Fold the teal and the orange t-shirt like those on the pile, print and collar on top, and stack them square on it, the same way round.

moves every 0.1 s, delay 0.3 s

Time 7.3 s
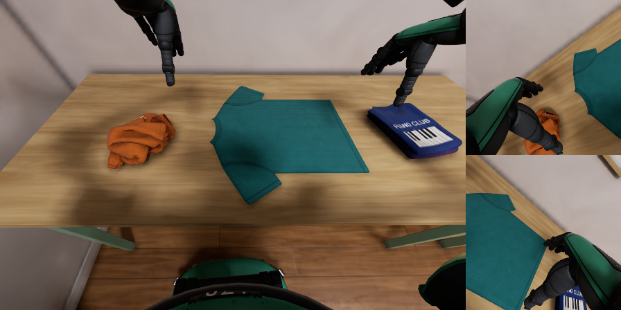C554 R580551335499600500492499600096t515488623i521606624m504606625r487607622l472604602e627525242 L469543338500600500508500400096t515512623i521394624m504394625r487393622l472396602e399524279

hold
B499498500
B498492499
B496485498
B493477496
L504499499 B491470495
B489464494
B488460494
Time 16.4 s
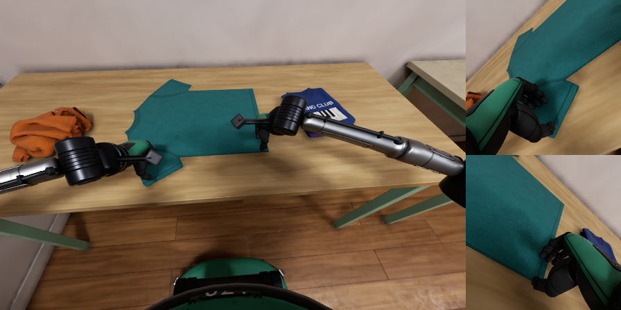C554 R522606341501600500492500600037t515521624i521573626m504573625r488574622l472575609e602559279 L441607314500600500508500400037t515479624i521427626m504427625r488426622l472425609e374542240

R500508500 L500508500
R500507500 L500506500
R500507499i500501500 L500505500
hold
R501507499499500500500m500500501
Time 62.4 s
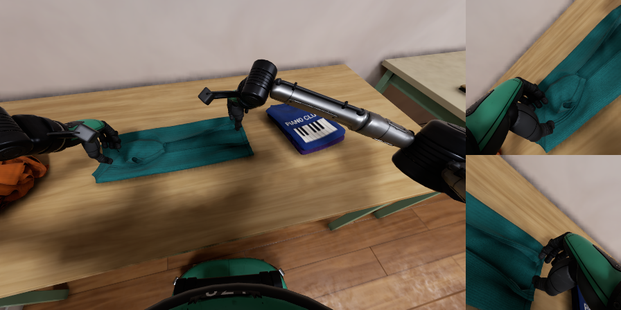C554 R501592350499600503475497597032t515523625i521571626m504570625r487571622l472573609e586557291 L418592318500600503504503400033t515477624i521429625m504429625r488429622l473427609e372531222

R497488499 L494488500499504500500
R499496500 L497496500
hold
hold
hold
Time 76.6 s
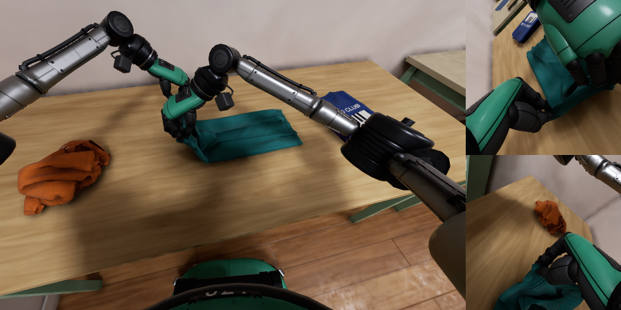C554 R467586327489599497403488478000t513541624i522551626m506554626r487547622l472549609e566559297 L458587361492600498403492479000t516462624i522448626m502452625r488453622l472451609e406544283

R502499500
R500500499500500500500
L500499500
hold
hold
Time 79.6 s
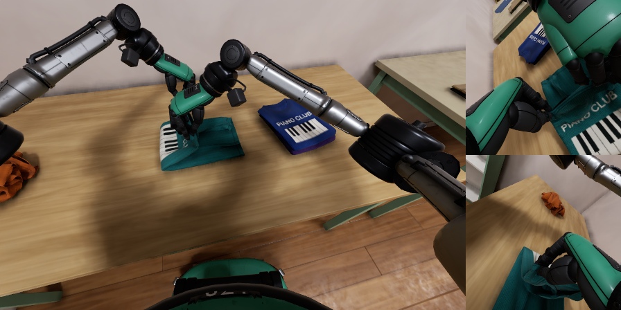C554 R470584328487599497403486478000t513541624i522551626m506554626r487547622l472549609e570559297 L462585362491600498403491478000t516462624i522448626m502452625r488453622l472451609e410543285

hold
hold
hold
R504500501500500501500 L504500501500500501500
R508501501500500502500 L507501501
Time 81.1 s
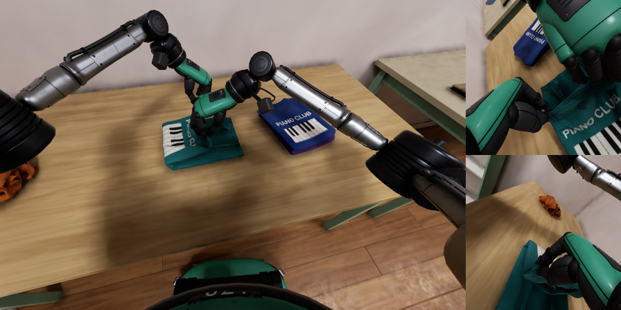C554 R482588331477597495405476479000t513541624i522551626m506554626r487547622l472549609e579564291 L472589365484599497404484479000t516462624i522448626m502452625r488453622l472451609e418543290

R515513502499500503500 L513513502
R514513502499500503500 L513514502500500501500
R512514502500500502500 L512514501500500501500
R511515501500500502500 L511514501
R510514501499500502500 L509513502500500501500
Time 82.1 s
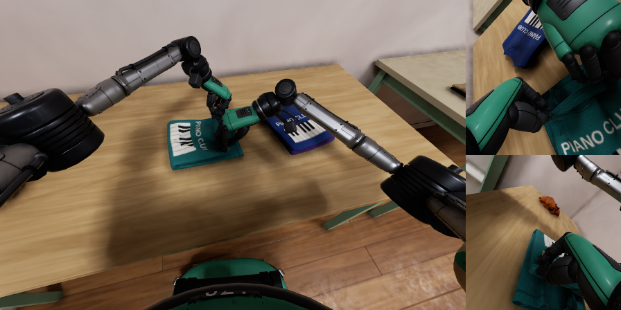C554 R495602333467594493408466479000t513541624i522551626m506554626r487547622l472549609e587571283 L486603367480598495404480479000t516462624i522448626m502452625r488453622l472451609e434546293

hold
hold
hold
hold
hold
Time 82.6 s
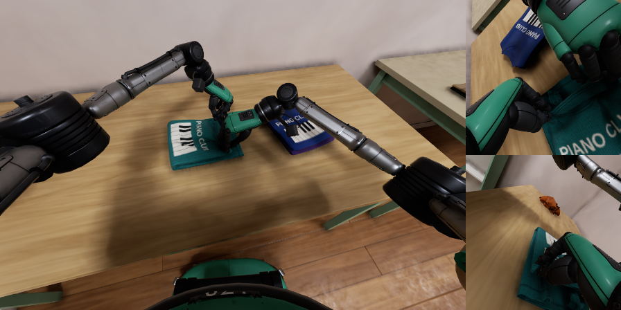C554 R496604334467594493408466479000t513541624i522551626m506554626r487547622l472549609e588571282 L486605367480598496404480479000t516462624i522448626m502452625r488453622l472451609e436547293

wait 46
R500500499501500496500 L501500500501500499500
R501500499502500493500 L501501500501499497500
R501500499502500490500 L501501500501500494500
R502501499502500488500 L502501500501500493500
R501501499502500489500 L502502500501500494500
R501500500502500491500 L502501500501500496500
L501500500501500498500
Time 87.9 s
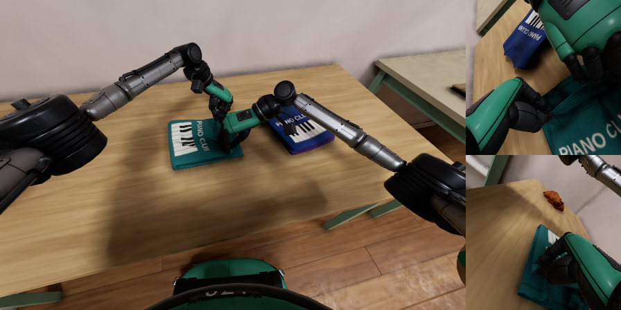C554 R496604334475597495406475479000t513541624i522551626m506554626r487547622l472549609e588569284 L487605367485599497404484478000t516462624i522448626m502452625r488453622l472451609e434549293

hold
hold
R500500499
hold
Rr500501500 Lt505457475
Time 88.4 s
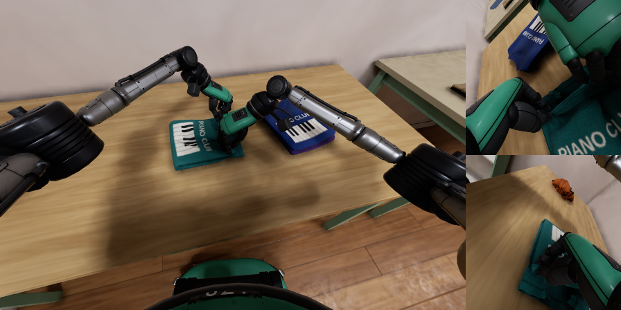C554 R497605334488599497403488479000t513541624i522551626m506554626r487547622l472549609e587566286 L488606368491600498403491478000t516461624i522448626m502452625r488453622l472451609e432551292

R500500500500500499500t506531483i497484492m499494495r499507501l499506501 L500500500500500499500t503470485i498517492m502503497r500495500l498494501
Rt503502497i499505499m498509499r499517501l498516501 Lt500497497i499496499m501487501r498485502l498484501
R500500500501500498500t502480501i500521500m498519500r500524500l499523500 Lt499518500i500480499m501478501r499478500l499476501e498497501
R501500500t504475501i499521500m499519500r500518500l501520499 L501500500500500499500t499522501i501479499m501482500r500479500l501482500
R501500500500500498500t503474501i499521499m499516500r501509499 Lt499524501i501480499m502483500r501487499
R501500500t501490499i499508499m500506499r501506499l502506499 L501500500500500499500t500509500i500492500m501492500r501493499l502494499
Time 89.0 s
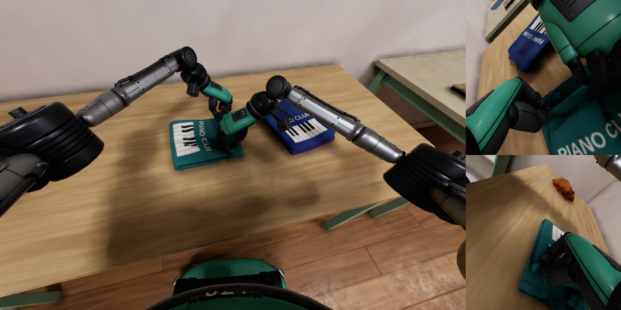C554 R497605333489599497403488479000t512542623i522553626m505556625r487553623l471555610e587566286 L488606368492600498403492478000t515460624i520446626m503448625r487448622l471445610e432551292

R501500500501500498500t500499500i500502500m500501500 L501500500501500498500t500501500i500499500
R502500500501500498500i500498500m500498500 L502500500
R502499500500500498500 L503500501500500498500t500498500
R504499501500500498500i500499500 L505499501500500498500
R506499502501500498500 L507500501501499498500
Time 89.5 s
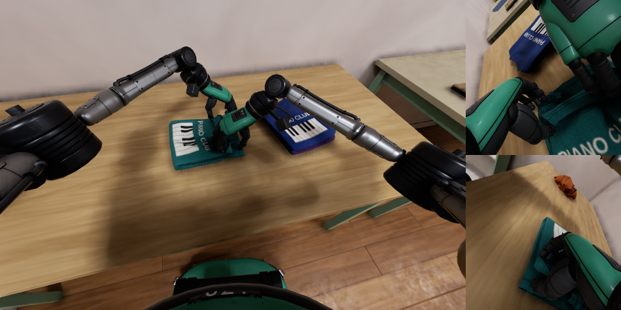C554 R498605333492600498403492479043t515517624i521576625m504576625r488573621l472576609e587566287 L489606368494600499403494478043t515483624i521424625m504426625r487426621l473425610e431550292

R508500502501500497500 L509499501501498497500
R509500501501500497500 L510499502
R510499502 L510499503501499497500
R510499502500500498500 L510499502501499497500
R510499502500500498500 L508500501501499497500
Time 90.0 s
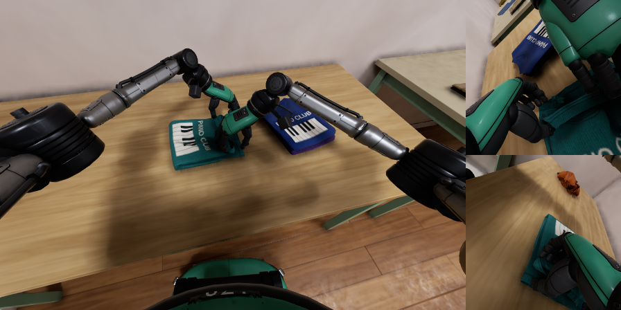C554 R501605334496600499402496478040t515519625i521574625m504574625r488575621l473577609e587564287 L492606368498600500403498477040t515481624i521426625m504426625r487426621l473424610e432551291

R508499502 L506499501501499497500
R507498501500501499500 L504498501
R507495500500503499500 L503495501500500498500
R506492500500505500500 L503493500
R505489500500507500500 L502491500500500499500
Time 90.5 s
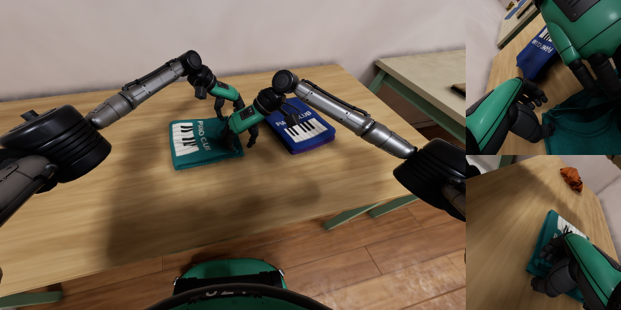C554 R506605335499600500402499478040t515519625i521574625m504574625r488575621l473577609e590563286 L497606370503600501403504475040t515481624i521426625m504426625r487426621l473424610e434552292

R505487499500508500500 L501488500501500499500
R505485499500510500500 L501486500501500498500
R505484499500511500500e511491496 L501486500
R504483499500511500500 L501486500500500499500
R504484499500511500500 L501485500500500499500
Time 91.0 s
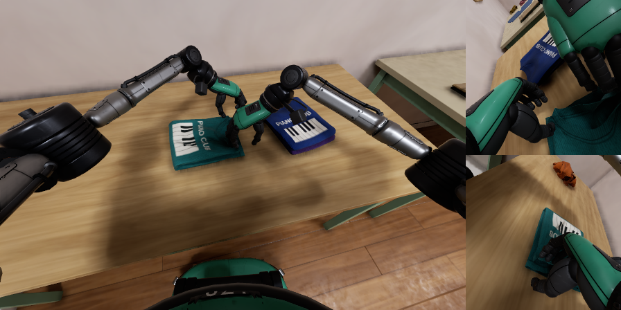C554 R509600335500600500401500489040t515519625i521574625m504574625r488575621l473577609e594562285 L498602370506600502403506475040t515481624i521426625m504426625r487426621l473424610e434551292

R503485499500511500500 L500486500
R502485499500510500500 L500487500
R501491499500506500500 L500492500
hold
hold
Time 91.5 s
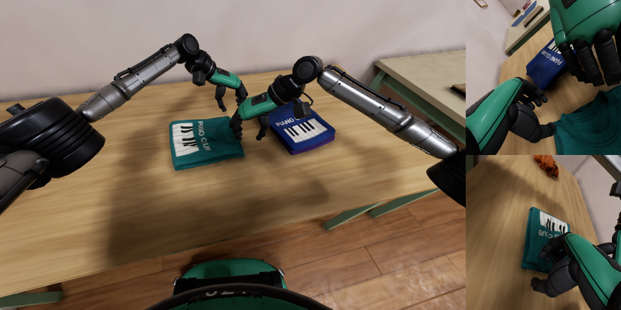C554 R512592335500600500400500509040t515519625i521574625m504574625r488575621l473577609e599558282 L499594370508600502404508475040t515481624i521426625m504426625r487426621l473424610e433549292

hold
hold
R500499499500504500500t500495500i500506500m500505500r500506500l500505500 Lt500506500i500494500m500494500r500494500l500494500
R499499499500508500500t500491500i500510500m500510500r500510500l500507500 L499499500t500510500i500490500m500490500r500490500l500490500
R499499499500510500500 L498499500499500501500t500509500
R499500500500511500500 L498500500498501501500
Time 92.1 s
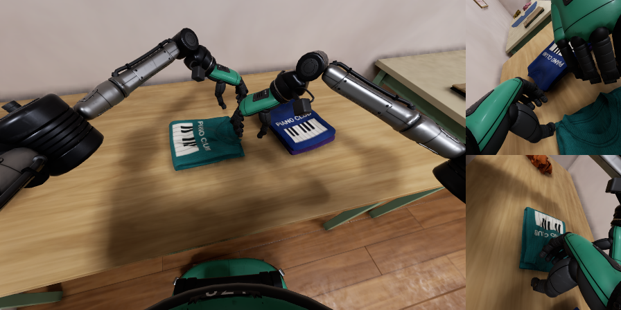C554 R512590335500600500401500515040t515519625i521574625m504574625r488575621l473577609e600557282 L499592370508600502404508475040t515481624i521426625m504426625r487426621l473424610e432548292

R499500500500512501500l500503500 L499500499498501501500m500499500
R499500499500513501500 L498500500
R499500499500513500500l500502500 L497500500499500502500
R498500499500514500500l500501500 L498501500499501502500
R498500499500514501500 L498501500499501501500
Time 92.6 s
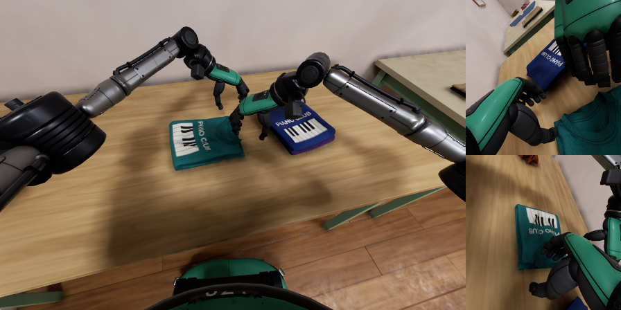C554 R511590335499600500406499533058t515510625i521584625m504584625r488584621l473584609e602557280 L498592370507600500403507476059t515490624i521416625m504416625r487416621l473414610e434548293

R498500499499515501500 L498501500499501501500
R498500499499515500500 L498500500498501502500
R497500499500515500500e500499501 L498500500
R498500500500516500500 L498501500499500501500
R498500499499516500500 L498502499499500502500
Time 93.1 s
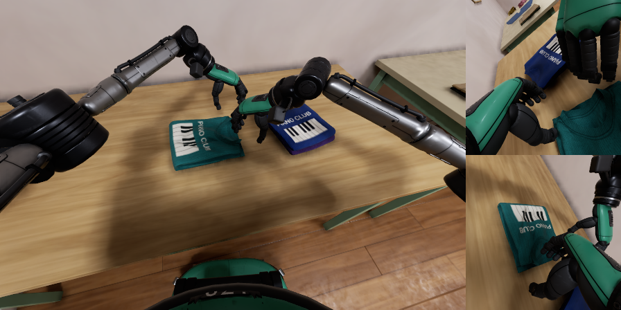C554 R510590334498600500416498554059t515510625i521584625m504584625r488584621l472587609e603558279 L497593370505600498403504476060t515491624i521416625m504416625r487416621l473414610e436547293

R497501499499516501500 L498501499499501502500
R497501499500516501500 L498501500499501501500
R497500499500517500500 L497501500498500501500
R497500498499517500500 L497501499499500502500
R497501499499517501500 L498502499499500502500
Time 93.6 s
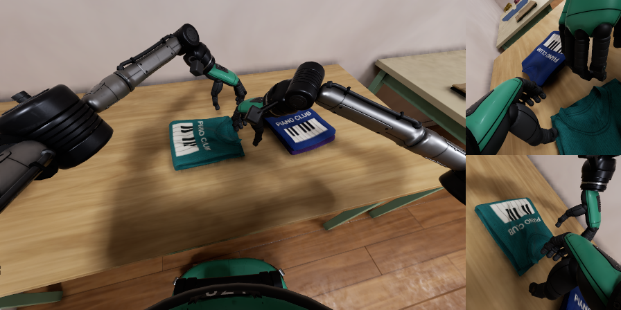C554 R509590334497600499438499578059t515510625i521584625m504584625r488584621l472587609e602558279 L495593370501600495403500478060t515491624i521416625m504416625r487416621l473414610e438545294

R497501499499516501500 L498502499
R497501499499516500500 L498502500499501501500
R496501499499516500500 L498502499
R496502499499516500500 L498502499499500501500
R496503499499516500500 L497502499499500502500
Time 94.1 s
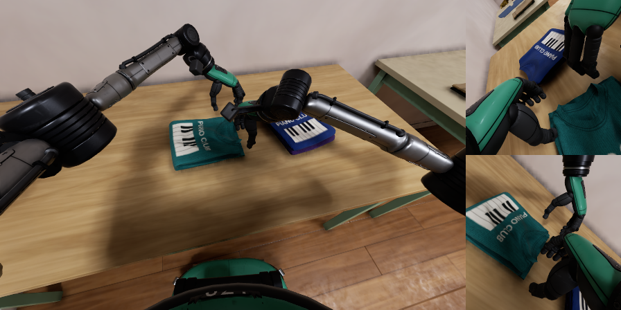C554 R508591333495600499465499594059t515510625i521584625m504584625r488584621l472587609e598562282 L494595370499600493403497478060t515491624i521416625m504416625r487416621l473414610e439545294

R496503500499516500500e486503507 L498502499
R496504501499516501500e486503507 L498503500500500501500
R496504501499516501500 L498503500500500501500
R496506501499515500500 L498504499499500501500
R496505502499515500500 L498503499499500501500
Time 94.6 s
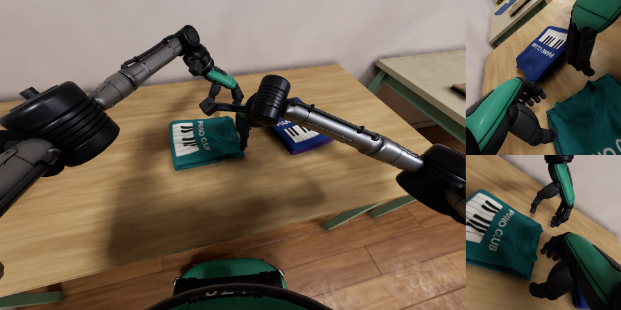C554 R506592333494600498495501600059t515510625i521584625m504584625r488584621l472587609e590565285 L493596369496600491402495479060t515491624i521416625m504416625r487416621l473414610e441545294

R495505501499514501500 L498504499
R495506501499514501500 L499504499500500501500
R495506502499513501500 L499503499
R495506502499513501500 L499503498500500501500
R496506502499513500500 L498504499
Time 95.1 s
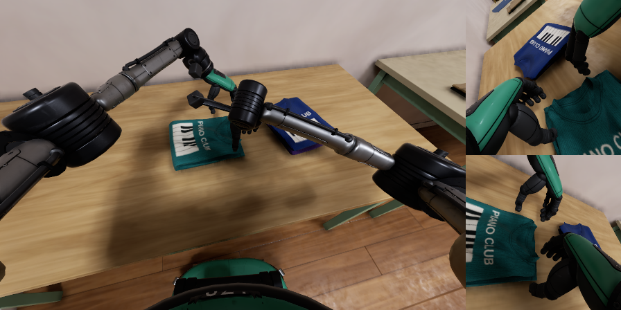C554 R503595334491600498524504597059t515510625i521584625m504584625r488584621l472587609e582568288 L491598369495599490403493479060t515491624i521416625m504416625r487416621l473414610e441545294

R496506501498512500500 L498504499499500501500
R496506501499511501500 L499504499
R496505502499510501500 L499503499500500501500
R497505502499510500500e489500503 L499503499
R496504501499509500500 L499503499
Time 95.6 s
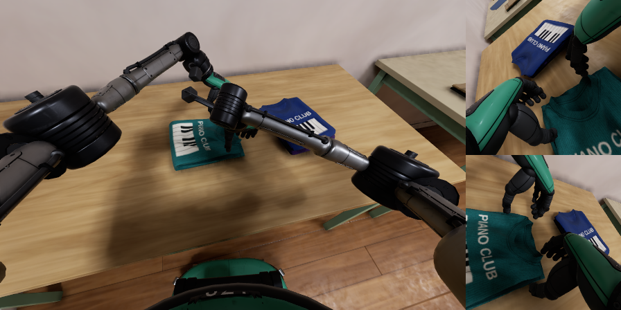C554 R501598335490599498547506588059t515510625i521584625m504584625r488584621l472587609e573571289 L491600369493599490403491479060t515491624i521416625m504416625r487416621l473414610e441546294

R497504501500508500500 L499503499
R498503501500505500500
hold
hold
R500499499
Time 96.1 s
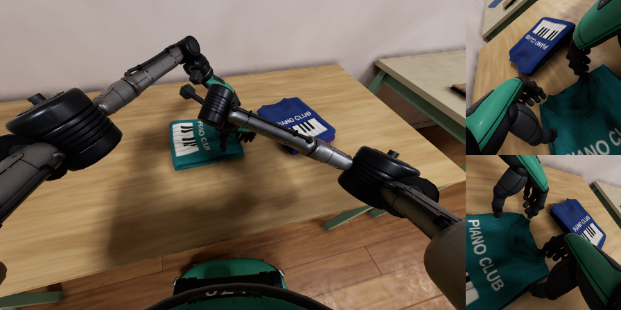C554 R499601336488599499562508578059t515510625i521584625m504584625r488584621l472587609e568572290 L490602368492599489403490479060t515491624i521416625m504416625r487416621l473414610e441547294

L500500500
R500501500 L500501500
R500503501 L500503500
R500505501 L500505500
R500506501 L500506499
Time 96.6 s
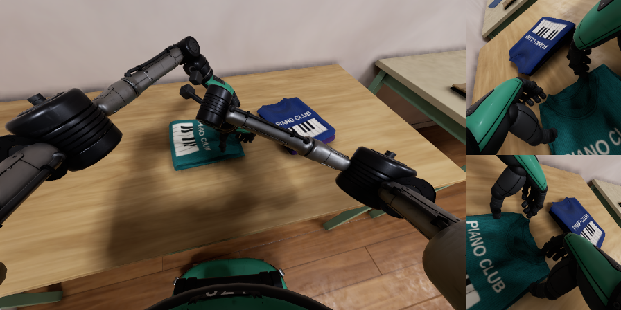C554 R498601336488599499563508577059t515510625i521584625m504584625r488584621l472587609e567572290 L490602368492599490403490479060t515491624i521416625m504416625r487416621l473414610e441547294

R500507501 L501507499
R500507501 L500507500501500501500
R500507501 L500507500
R500508501 L500507499
R500507501 L501507499
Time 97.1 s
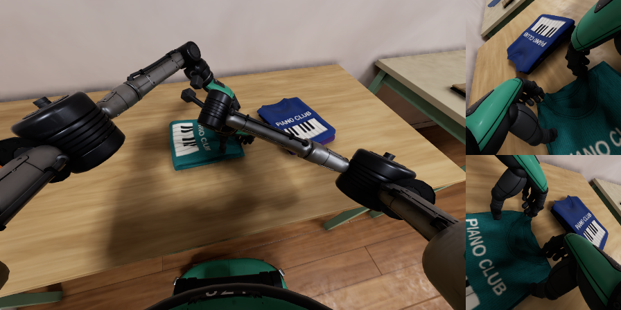C554 R498605337488599499563508577059t515510625i521584625m504584625r488584621l472587609e567573289 L490606368492599490403490479060t515491624i521416625m504416625r487416621l473414610e441548294

R500506501 L501506500
R500505501 L500505500
R500504501 L500504500501500500500
Rm500501501
R500503500
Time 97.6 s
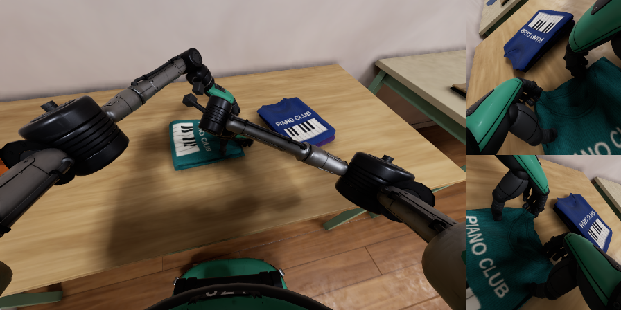C554 R498608338488599499563508577059t515510625i521584625m504584625r488584621l472587609e567574288 L490609368491599490403489479060t515491624i521416625m504416625r487416621l473414610e443549293

hold
Rm501502502
R500503500499500501500
Rt499500500m501503502
Lm499499500
Rm500504502
L500501501
hold
Rm500505501
hold
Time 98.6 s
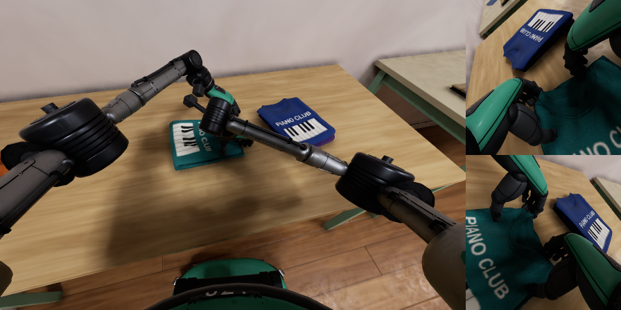C554 R499609338488599500563508577058t515510625i521584625m504582625r488584621l472587609e567575288 L490610368492599491403490479060t515491624i521416625m504416625r487416621l473414610e442550293

hold
hold
hold
Ri500501500m501505502
Lm501500500
hold
Rm500506501
hold
hold
Rm500506501
Lm500500501
hold
hold
Ri501500500
Lm499499500
hold
hold
Ri500499500
Ri499499500
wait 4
Lm500499500
hold
hold
Rm499505502
Lm501500500
Ri500501500
hold
Rm500506501
R500504500498500501500t500504500i500495500m500496501r500495500l500494500 L499502500499500502500t500494500i500505500m500505500r500505500l500504500
R499504498497499503500m500495500 L498503500498501505500
R498504497496499504500i500495500r500495500l500495500 L497504500498501507500i500505500r500505500
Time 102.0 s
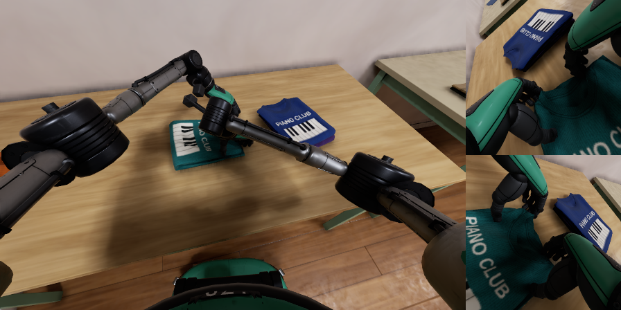C554 R498608338488599500563508577059t515510625i521584625m504584626r488584621l472587609e567575288 L490610369492599491403490479060t515491624i521416625m505416625r487416621l473414610e442550293

R497505497496500503500t500504500i500495500m500495500r500495500l500495500 L497503500499500505500t500496500i500505500m499504501r500505500l500503500
R497504497497500502500t500504500i500495500m500495501r500495500l500494500 L495503499499500503500t500496500i500505500m499504501r500505500
R497504497497499501500t500504500i500495500m500496501r500495500 L495503499499500503500t500496500i500505500m499504501r500505500l500503500
R497504497497499501500t500504500i500495500m500496501r500495500l500495500 L495503500499500503500t500496500i500505500m500504501r500505500l500503500
R498504497498500502500t500505500i500495500m500496501r500495500l500495500 L496503500499500503500t500496500i500505500m500504501r500505500
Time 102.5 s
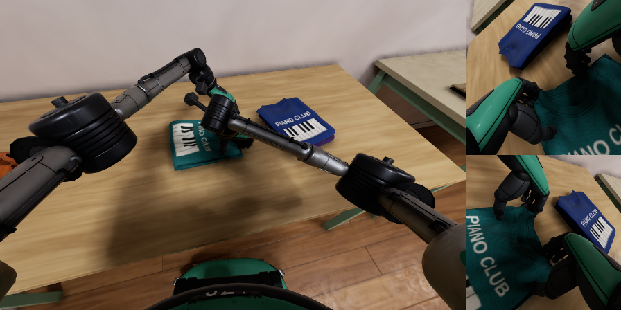C554 R498608338485599497562512577050t515513625i521579625m504579625r488579621l472580609e567575288 L489610368485598490404483480049t515485624i521422625m505422624r487422621l473418610e446548294

R498504497498500502500t500505500i500495500m500496501r500495500l500495500 L497503499499500503500t500496500i500505500m500504501r500505500l500503500
R498504497497500502500t500505500i500495500m500496501r500495500l500495500 L497503499500500503500t500496500i500505500m500503501r500505500l500503500
R497504497t500506500i500495500m500496501r500495500l500495500 L496502500500500503500t500496500i500505500m500503501r500505500
R497504497498499501500t500506500i500495500m500496501r500495500l500495500 L495502500499500502500t500496500i500505500m500503501r500505500l500503500
R497504497498499501500t500506500i500494500m500496501r500495500l500495500 L496502500499500502500t500496500i500505500m500503501r500505500l500503500
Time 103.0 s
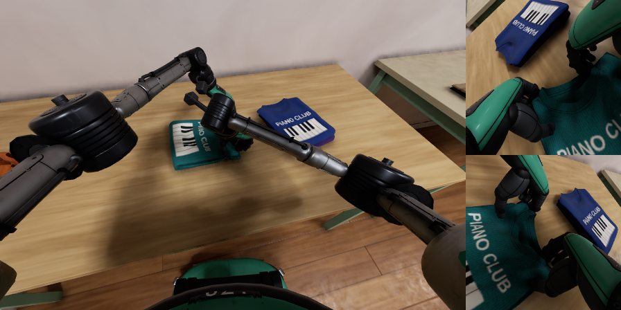C554 R497608336483598494562515577037t515520625i521571625m504571625r488571621l472571609e567575288 L488610368481597489404479480035t515479624i521429625m504430624r487430621l473423610e447547294

R498504496497500502500t500507500i500494500m500496501r500495500l500495500 L497502500499500503500t499496500i500505500m500503501r500505500l500503500
R498504496t500507500i500494500m500496501r500495500l500495500 L496501500t499495500i500505500m500504501r500505500l500503500
R498503497498500501500t500507500i500494500m500496501r500495500l501495500 L496501500500500502500t499495500i500505500m500504501r500505500l500504500
R497503497498500501500t500508499i500494499m500496500r500495500l501495500 L496501500500500502500t500495500i500506500m500505500r500505500l500505500
R498504496498500501500t500509499i500493499m500495500r500495500l500495500 L496501500499500503500t500495500i499506500m500505500r500505500l500505500
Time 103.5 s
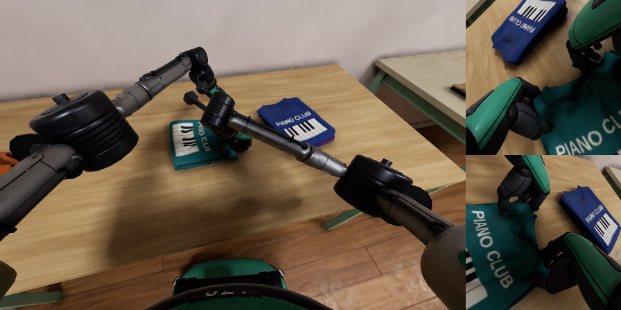C554 R496609335481598491561519577023t515527625i521564626m504565625r488563621l472563609e567576287 L487610367477597488405475481023t516474624i521437625m504436625r488438621l473427610e448547294

R498504497498499501500t500509499i500493499r500495500l500495500 Lt500494500i499507500m500505500r500505500l500506500
R499503498t500504499m500501501r500495500l500495500 Lt500493499i499508499m500505500r500505500l500506500
Ri500493499r500495500l500495500 Lt499492499i500509498m500506499r500505500l500506500
Rt501520493i499490496m500496498r500498500l501500500 Lt499496499i500507499m500506500r500505500l500506500
Rt504537484i498482492m500491496l500502500 Li500504499m500506500r500505500l500506499
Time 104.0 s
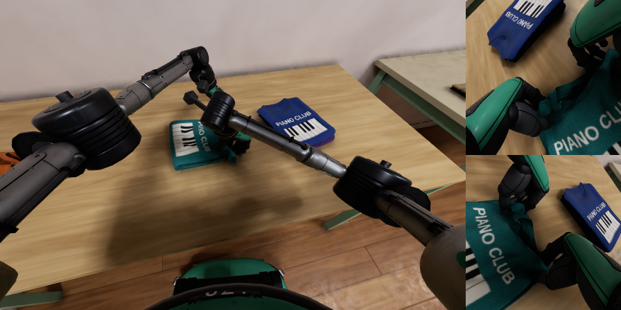C554 R495609334480597489561521577012t515532626i521558626m504560625r488555622l472555609e566576287 L485610367473595487406471481012t516470625i521442627m504443626r487445622l472434610e449546294

Rt507549473i497475487m500487495l500502500 Lm500506499l500506499
Lt500487497i499508498m500503498l500508500
Lt502469489i498517493m500507495l500507500
Rt507545473i497474487m501488495r500498499 Lt505455478i497525488m501511493
Rl500499500 Lt507451472i498528485m501514492
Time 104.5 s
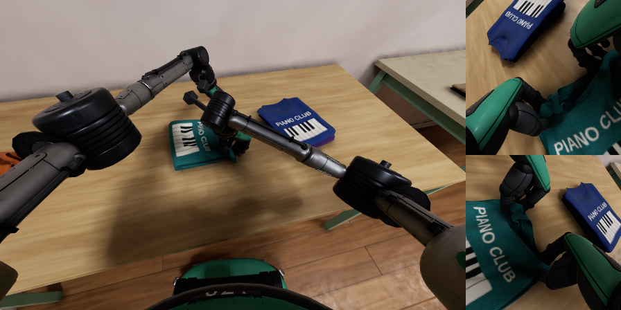C554 R495609334479597489560522577007t514535625i521556626m504559624r488553622l472554609e566576287 L485610367473595487406471481009t515471626i521446627m504449627r487452622l472444609e449546294

Rt507545473 Lt507452473
hold
Ri497473487 Li497528486
Lt506452473m499515492
hold
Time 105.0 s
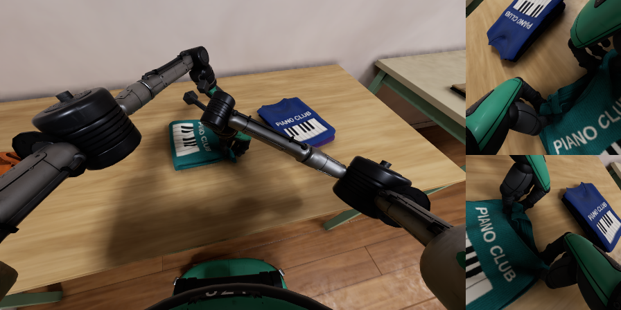C554 R495609334479597489560522577006t515536625i522557626m505558624r487552622l472553609e566576287 L485610367473595487406471481004t515467625i521447626m506448626r487452622l472451609e449546294

Li496529485
hold
Lm500516491
hold
hold
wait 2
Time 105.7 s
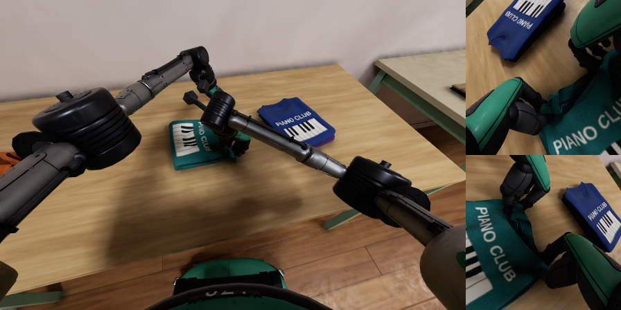C554 R495609334479597489560522577006t515536625i522557626m505558624r487552622l472553609e566576287 L485610367473595487406471481004t515467625i522448626m504448626r487452622l472451609e449546294

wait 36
R500499499 L499497500500500499500
R499495499501501499500 L498493500501500497500
R497490499502501498500t507545473r500498500 L497490500501499496500e477498501
R496486499503500497500e496492507 L496487499501499495500t507451473e478497500
R496484499503500497500 L495484498501500495500e478498499
R495483498503500497500 L495482498501500495500
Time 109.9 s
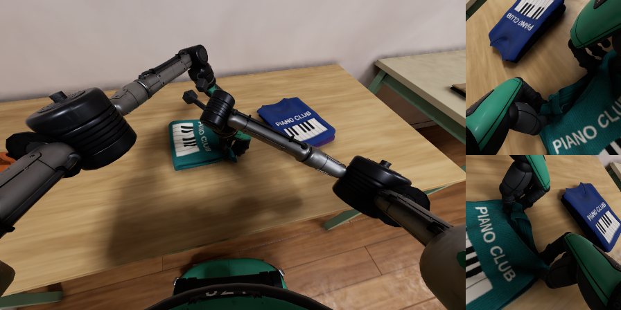C554 R495608334480597490561521577006t515537625i522557626m505558625r487552622l472553609e566576287 L485609367475596487406472481004t515467625i522448626m503448626r487452622l472451609e446547294

R493483498503500497500e496481513 L494482498501500495500
R492481498504500497500i497472486e500468519 L493481499501500494500
R493481498504501498500e499466519 L492482499501499495500
R492483498503501498500e496469516 L492483498501499496500t507452472
R492484498502500498500e494472513 L492484498501500496500
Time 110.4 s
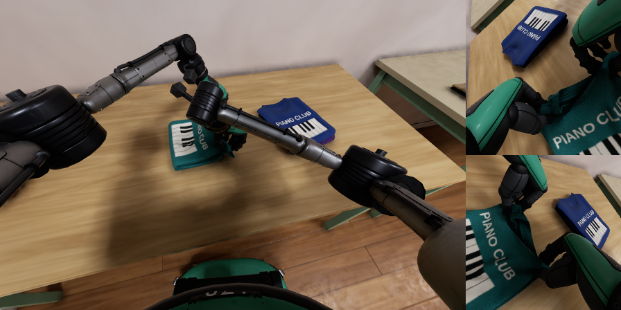C554 R492600333485599495562513577006t515537624i522557627m505559625r487552622l472553609e563570292 L482601366483598489404481480004t515467625i522448626m503448626r487452622l472451609e434545293

R492485498502500498500m500487494e493475510 L492485498501500496500
R493488497502500498500e493480507 L492488498500500497500
R495491498e494485505 L494490499500500498500
R498495499e497492503 L497494499
R499498499500500500500
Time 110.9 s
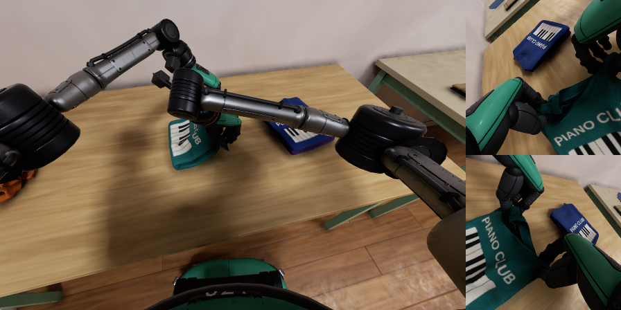C554 R488591332490599502563505577006t515537624i522557627m505559625r487552622l472553609e561554300 L478592365491599491403490479004t515467625i522448626m503448626r487452622l472451609e425544292

L500500500
R500499500
hold
hold
hold
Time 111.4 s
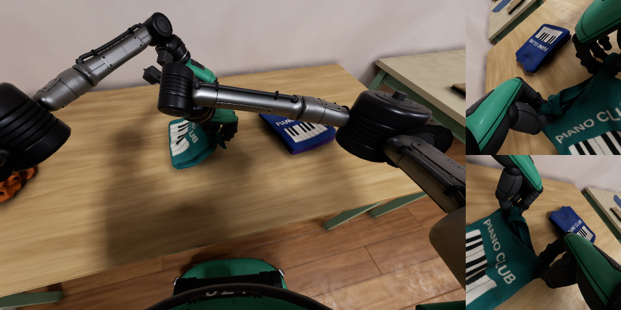C554 R487588332491600503563503577006t515537624i522558627m505559625r487552622l472553609e559550301 L477589365493599491403491479004t515467625i522448626m503448626r487452622l472451609e423544291

R498495499501500499500e498492502 L498495499500500499500
R496489498502500498500e495483504 L496489499501499497500
R495486497503500498500e494479504 L494485499501499496500
R495485497503499498500e494479504 L494486498501499497500
R496484498503499498500e494478504 L494485497501499497500
R496484498503499497500e494479503 L494484497501498496500
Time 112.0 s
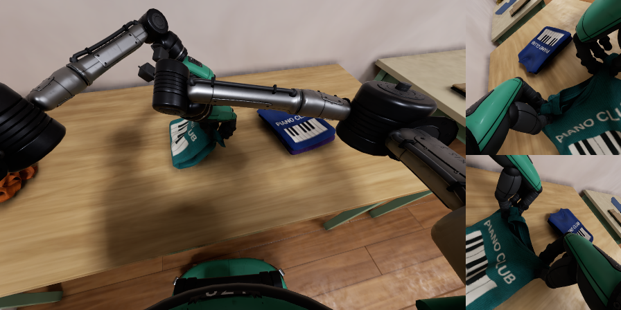C554 R486586332493600505563501577006t515537624i522558627m505559625r487552622l472553609e558547302 L476587365496600492403494478004t515467625i522448626m503448626r487452622l472451609e421543291

R496483497503498497500e494479502 L494483498501498495500
R496483497503498497500e495480501 L494483497501497496500
R497483497503498498500e496481500 L494483496500497496500
R498482498503497498500e498481500 L494483497501497496500
R500483498503497498500e499478499 L495484497501496496500
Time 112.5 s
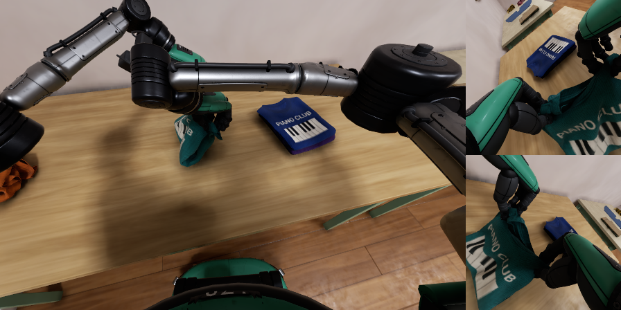C554 R484577330497599511561493579006t515538624i522558627m505559625r487552622l472553609e555535303 L473578363503600494403502475004t515467625i522448626m503448626r487452622l472451609e415542288

R501484498503497498500e501475498 L496485497501496496500
R502483499503496498500e502473497 L497484497501496496500
R503485498503495498500e506476497 L497486496501495497500
R505485498503494498500e506474495 L498485496501493497500
R506485499504493498500e511474494 L498484495501492496500
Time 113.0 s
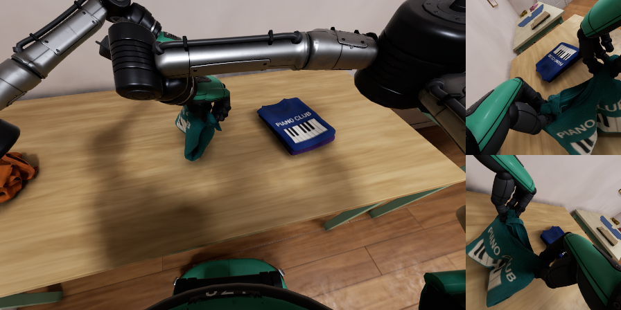C554 R484569330501599516557486581006t515538624i522558627m505559625r487552622l472553609e554524303 L470570362511599496405509469004t515467625i522448626m503448626r487451622l472451609e409541285

R507484499504491498500e512474493 L497485494501491496500
R508486498503490498500e515482493 L497487493501490497500
R509485499503490499500 L498485493502490497500
R510488500503490499500 L498488492502489497500
R510488501502489499500 L498488492501488498500
